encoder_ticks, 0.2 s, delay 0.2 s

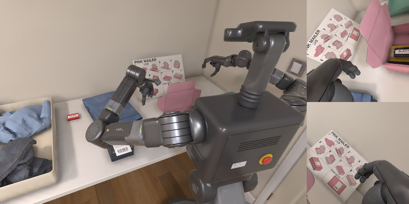R joints 73 59 -58 109 61 -51 27, 560 -211 313, 38 18 -91, 82 38 42, 60, tips 15 9 124, 24 84 125, 7 84 125, -10 40 66, -21 39 60. L joints 48 46 -28 116 65 -89 10, 457 201 221, 0 0 -100, -80 60 0, 74, tips 15 -2 125, 23 -91 126, 7 -91 126, -10 -40 66, -21 -39 60. Torso joints 318. Base. Camera -369 410 791, 79 -24 -57, -25 -97 5
2884,2721,1387,3291,2748,1468,2356,60,15,9,124,24,84,125,7,84,125,-10,40,66,-21,39,60,2589,2568,1727,3369,2784,1041,2157,74,15,-2,125,23,-91,126,7,-91,126,-10,-40,66,-21,-39,60,318,0,0,2048

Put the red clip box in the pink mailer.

2884,2721,1387,3291,2747,1468,2356,59,15,10,124,24,84,125,7,84,125,-10,40,66,-21,39,60,2606,2642,1788,3329,2767,1009,2242,74,15,-2,124,23,-91,126,7,-91,126,-10,-40,66,-21,-39,59,318,0,0,2048
